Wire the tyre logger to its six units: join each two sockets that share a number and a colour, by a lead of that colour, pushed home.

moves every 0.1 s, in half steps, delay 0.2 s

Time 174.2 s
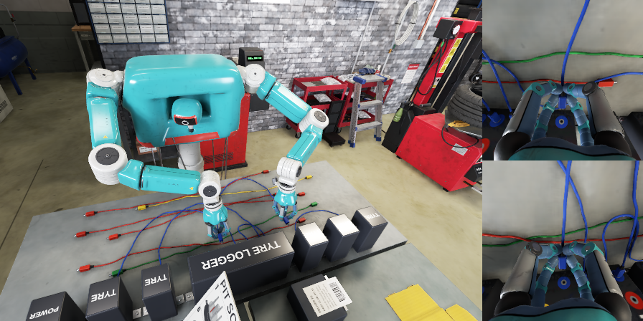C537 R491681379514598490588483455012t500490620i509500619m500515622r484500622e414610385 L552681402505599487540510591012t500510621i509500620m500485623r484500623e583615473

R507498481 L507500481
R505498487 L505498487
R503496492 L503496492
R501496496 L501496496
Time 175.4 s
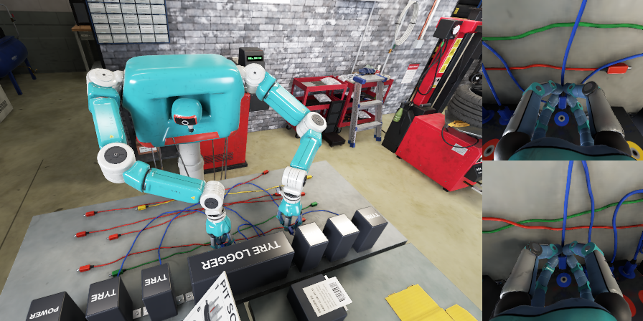C537 R494683371514599491588483455012t500490620i509500619m500515622r484500622e418611387 L556683393505599487540510591012t500510621i509500620m500485623r484500623e579616467

R508498477502498501500 L508498477
R507496481502498501500 L507498481
R506496485500498500500 L506496483
R505496487 L505496487
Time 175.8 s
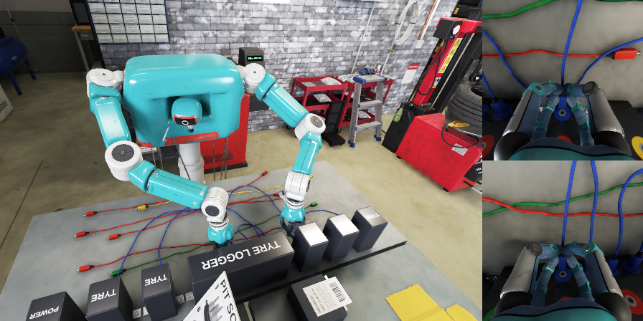C537 R497683365514599492589484456012t500490620i509500619m500515622r484500622e423610390 L557683388505599487540509591012t500510621i509500620m500485623r484500623e577616463

R503498491 L503498491
R503498492 L503496491
R503498491 L503496491t500492496i489500494m500517491r518500491
R502496490 L504496489t500491494i487500492m500519489r520500489
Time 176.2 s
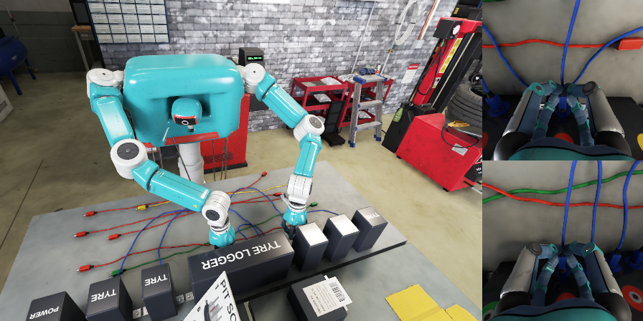C537 R498683362514599493589485457012t500490620i509500619m500515622r484500622e426610391 L558684385505599488540509591012t500510621i509500620m500485623r484500623e575616461

Lt500489494i486500491m500521488r522500488
R502498494 Li486500491
hold
hold
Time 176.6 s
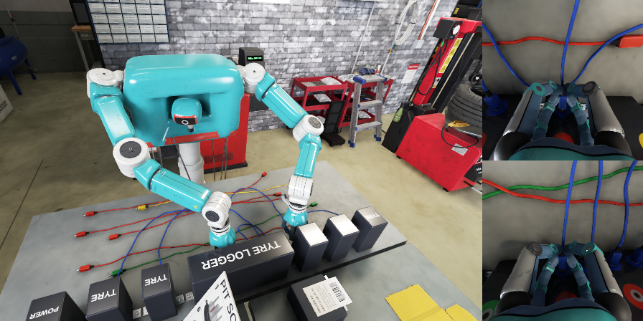C537 R498683361513599493589485457012t500490620i509500619m500515622r484500622e427609392 L559684384505599488540509591012t500510621i508500620m500485623r484500623e574616460

R501496492496500499500t500511494i484500490m500476486r525500485 L504494489t500487492i483500489m500524485r525500485
R503496486494500498500t500520485i472500476m500465471r537500470 L506492485496498499500t500485491i481500487m500526483r527500483
R503496480491500497500t500525479i467500467m500459461r542500460 L508490479494498498500m500527483
R505496476489500496500i467500467m500459460r542500459 L510490474492500499500
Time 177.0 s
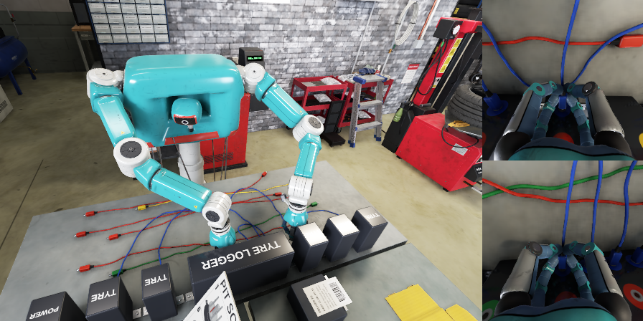C537 R498683361514599492589484457011t500491620i509500619m500515622r484500622e427609392 L559684384505599488540509591012t500510621i508500620m500485623r484500623e574616460

R503496480491500497500r542500458 L510490474
R504494478i467500466m500459459 L508492479494500498500t500486491m500526483
R505494476494500498500 Li483500489m500525484r526500484
hold
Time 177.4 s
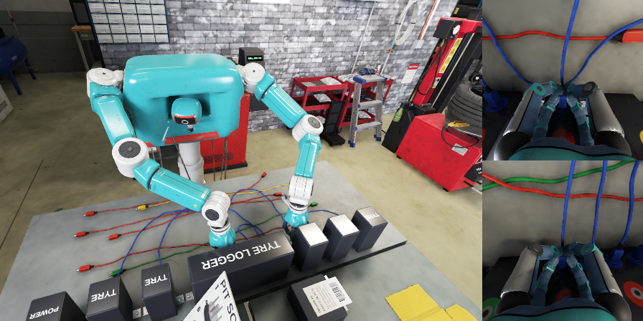C537 R498683360515598488589481458009t500493618i508500619m500515622r485500622e427610392 L559683383505599486540511591011t500510621i507500620m500485623r484500623e574616459

Lt500487492i484500489m500524485r525500485
hold
R504494478
R502496488 L504494489r524500485
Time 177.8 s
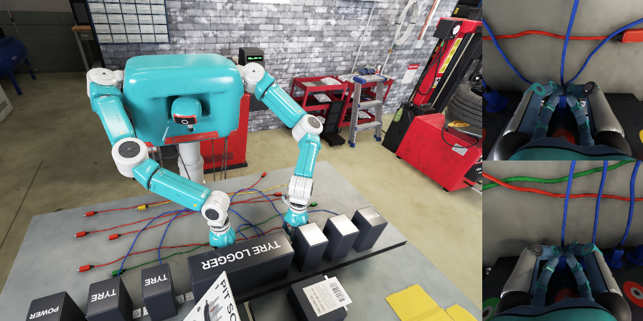C537 R498683360516598487589480458009t500493618i508500619m500515622r485500622e426610391 L559683383506599486540511591011t500510621i507500620m500485623r484500623e574616459

R501496496 L501496498
R499496502 L499498504
R499496504 L498498506
R498496506
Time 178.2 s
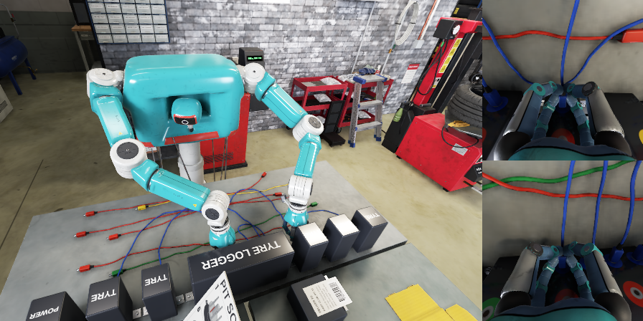C537 R498683360516598487588480458009t500493618i508500618m500515622r485500622e425610391 L559683383506599485540511591011t500510621i507500620m500485623r484500623e575616460

hold
hold
R500496504
hold
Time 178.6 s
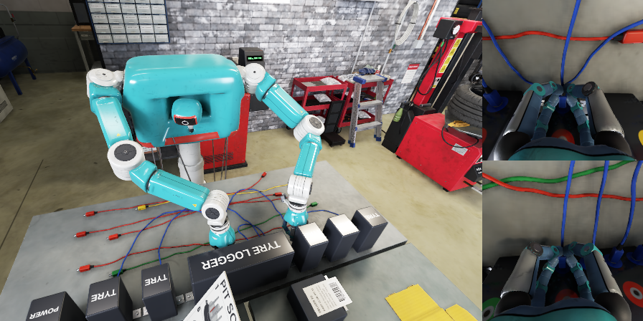C537 R498683360516598486588479458009t500493618i507500618m500515622r484500623e424610390 L559683383506599484540512591011t500510621i507500620m500485623r484500623e575616461

Rt500520484i470500472m500462465r540500463 Lt500490494i487500492m500521487r522500487
Rt500507495i485500489m500476484r525500483 Lt500500498i499500498m500510494r511500494
Rt500489503i508500502m500500498r501500498 Lt500511501i512500502m500495499r496500499
Rt500483505i517500505m500510501r491500501 Lt500515502i517500504m500490500r491500500
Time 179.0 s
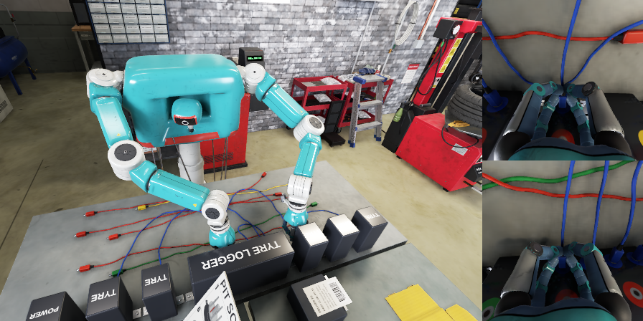C537 R498683360516598485588479458009t500493618i507500618m500515622r484500623e424610390 L559683383507598484540512591011t500510621i507500620m500485623r484500623e575616461

Rt500481505i520500505m500511501r490500501 L499496504t500515503i519500504m500490500r491500500
Rt500488503i517500504m500511501r490500501 Lt500507501i512500502m500492500r492500500
Rt500497501i506500501m500504501r495500500 Li504500500m500497500r497500500
Rt500501500r499500500
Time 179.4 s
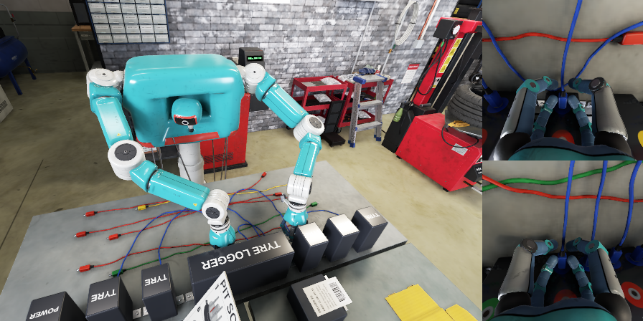C537 R498683360516598486588479458030t500478623i520500622m500522623r479500623e424610390 L559683384506599484540512591032t500523623i521500623m500478623r478500623e575616461

Ri498500500m500498500r501500500 Li499500500r501500500
hold
R499496504 L499496504
R496492505 L498492506
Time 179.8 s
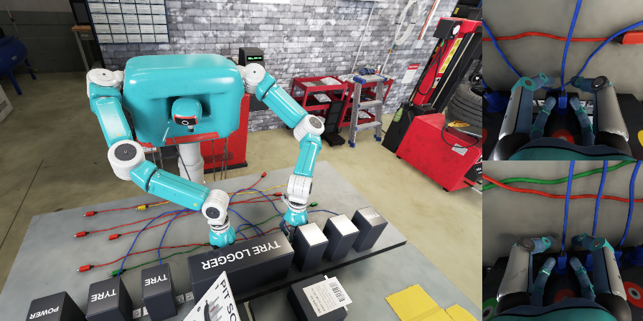C537 R498683360516598485588479458037t500475623i526500623m500526623r474500623e424610390 L559683383507598484540512591037t500525623i525500623m500475623r474500623e575616461

R491482512500504500500e488488485 L495484513500496500500
R485468522499510502500 L492472523500490500500
R466464522501520503500 L494468528500480500500
R440474512503530503500 L500476523502470501500
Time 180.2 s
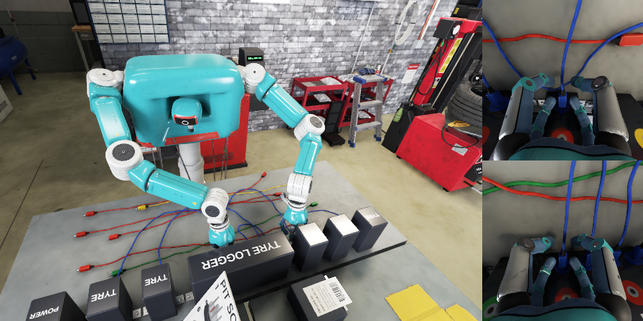C537 R498682361516598485588479457036t500475623i525500623m500525623r475500623e423609389 L559682385507598484539512591037t500525623i525500623m500475623r475500623e576615462

R420486498503536503500 L503486520501466503500
R411494493503536503500 L504490518501464503500
R410496490503536503500 L506492517504462501500
R410496490503538503500 L506494517504464501500
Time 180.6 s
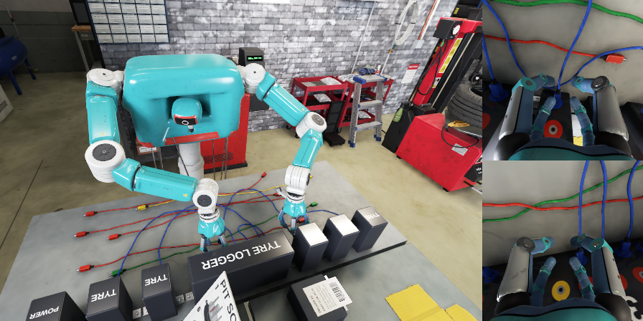C537 R486677364511598484578481440036t500475623i525500623m500525623r475500623e411607382 L558677389509599486521512597037t500525623i525500623m500475623r475500623e578615465

R409496488503538503500e426496488 L507496515501464503500e504500506
R410498490504536501500e424494491 L507496515501464503500
R410498490504536501500e427496496 L507494515501464503500
R410496490504538501500e425496500 L507496515501464503500
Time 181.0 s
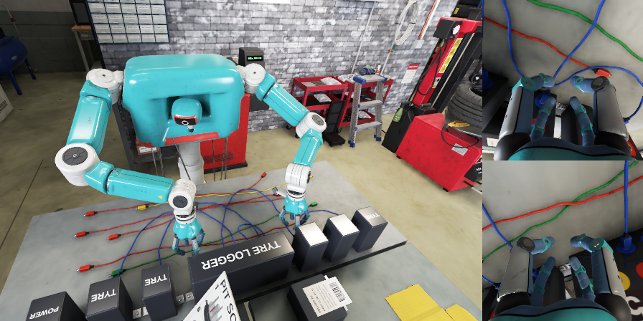C537 R466676361505599484559484421036t500475623i525500623m500525623r475500623e395607379 L560677393511599491493510599037t500525623i525500623m500475623r475500623e579615466

R410496490503538503500 L509498516501464503500
R410498490503536503500 L509498516501464503500
R411498488504536501500 L507496515499464502500
R409496488504538500500 L507496515499464502500
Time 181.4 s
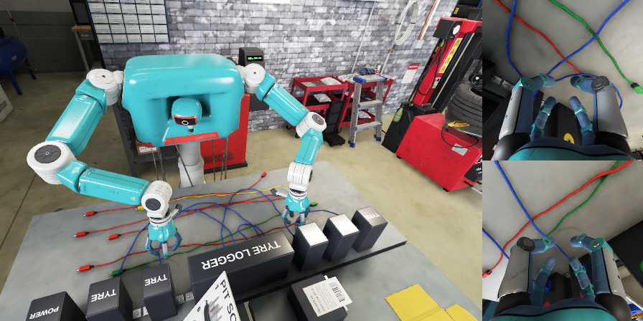C537 R447676359500599486535487407036t500475623i525500623m500525623r475500623e378606378 L562677396511599495466509594037t500525623i525500623m500475623r475500623e579616468

R408496490504538500500 L507496515501462503500
R410496490504536501500 L507496515501462503500
R410498490504536501500e437482520 L507498515501464503500
R410498490504536500500e439480522 L507500515499464502500
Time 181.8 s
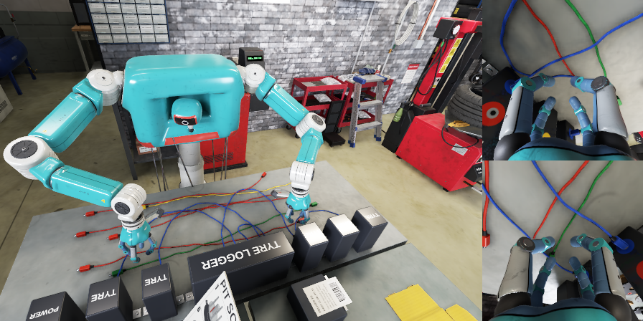C537 R427676356496599489508490401036t500475623i525500623m500525623r475500623e363605381 L563676399510599498442508581037t500525623i525500623m500475623r475500623e579618470

R408498490504536500500e440480525 L507500515499464502500
R410498490503538499500 L507500515499464502500
R421502490503534499500 L508504514499468502500
R441508493503526499500 L507508511499474502500
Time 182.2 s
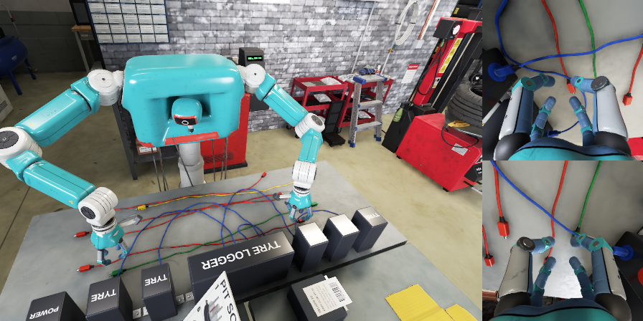C537 R408676354494600494481493402036t500475623i525500623m500525623r475500623e349601386 L565677402509600501422506562037t500525623i525500623m500475623r475500623e579619472

R465514496502518501500 L504512506499482502500
R485520499500512500500 L501516503499488502500
R496520500500508500500 L499516502500492500500
R497512501 L499510502
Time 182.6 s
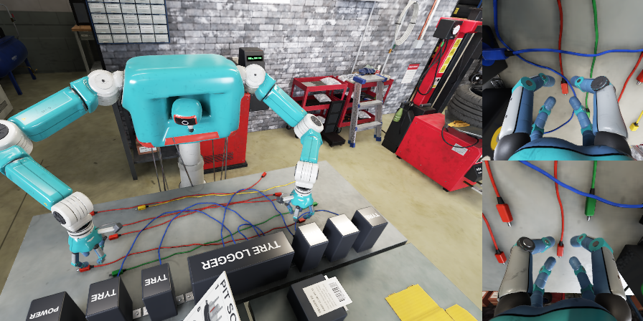C537 R395678352493600497461495408036t500475623i525500623m500525623r475500623e342599390 L566679404507600502411505546037t500525623i525500623m500475623r475500623e579621474

R499504502
hold
L499498502
hold
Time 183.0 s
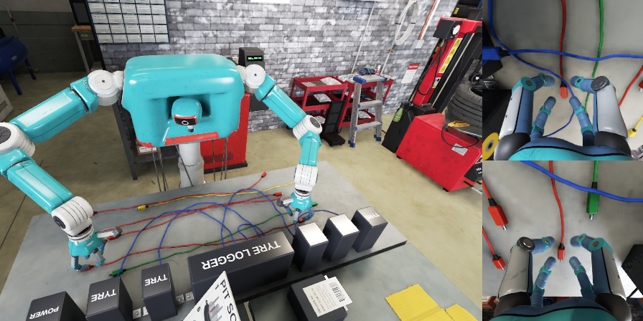C537 R394682352493600497458495409036t500475623i525500623m500525623r475500623e342601391 L566682404507600503410505542037t500525623i525500623m500475623r475500623e578623474

hold
R498500499 L522496510502496494500
R496504499500502500500 L542498520504492489500
R494506500 L551514523505490487500
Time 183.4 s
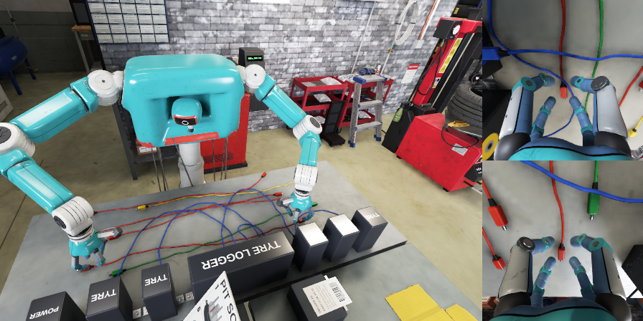C537 R394682352493600497458495409036t500475623i525500623m500525623r475500623e342601391 L566682405507600503410505542037t500525623i525500623m500475623r475500623e578623474

R489508500500502500500 L544532520504492489500
R490512498500502500500 L522536510
R492512499500504500500 L492530499
R494512500 L467516486
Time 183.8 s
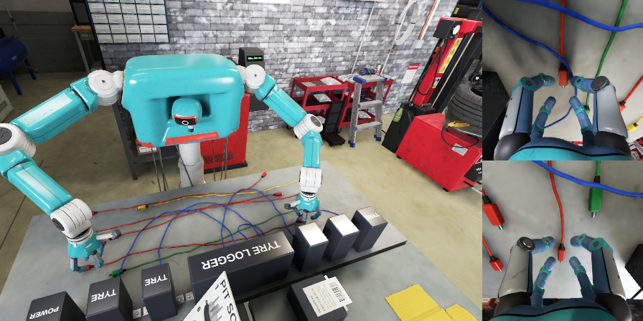C537 R392684351493600497457495410036t500475623i525500623m500525623r475500623e342602391 L576686409515599507408512537037t500525623i525500623m500475623r475500623e580622477

R496514500 L454504481
R497514501 L459500483495500509500
R499514502 L476498491491500518500t500502501e502500507
R499508502 L492498499491500518500t500503502
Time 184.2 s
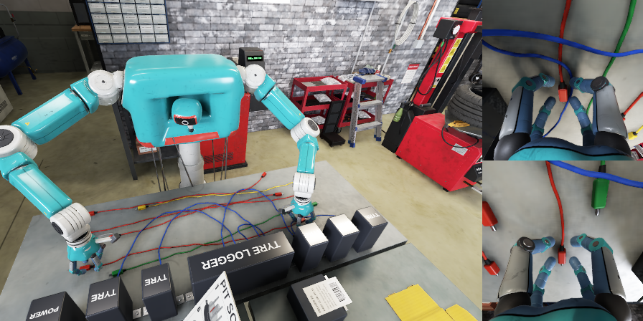C537 R391687351493600498456495411036t500475623i525500623m500525623r475500623e342603392 L570689406515599506408512537035t500523622i525500623m500475623r475500623e576625474

R500504500 L501498503493500514500
R500504500 L505498504496500511500t500500501
R499502502 L505496504497500509500
R499502502 L505498504497500508500t500499499
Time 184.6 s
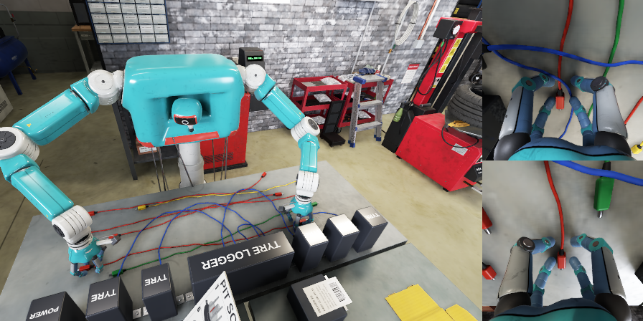C537 R391689351493600498456495411036t500475623i525500623m500525623r475500623e343605392 L568690405503600501407502536038t500526624i525500623m500475623r475500623e577625476

L503498503498500506500
L502498501499500504500r499500501
hold
hold
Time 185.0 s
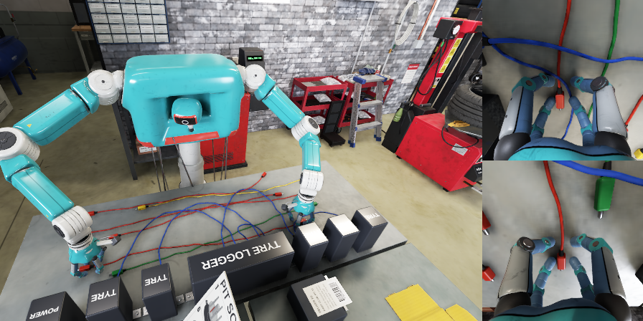C537 R391690351493600497456495411036t500475623i525500623m500525623r475500623e343605392 L569690406498600499407498536036t500525623i525500623m500475623r476500622e578625478

hold
R499500502t500509500i492500500m500491500r509500500 L503500492503498492500t500492500i492500500m500507500r507500500
R499498502500498500500t500507499i494500499m500494499r506500499 L504502482505498487500t500489500i489500500m500511500r511500500
R499496502t500509496i488500495m500488495r513500495 L502502482505498487500t500490500i489500500m500511500
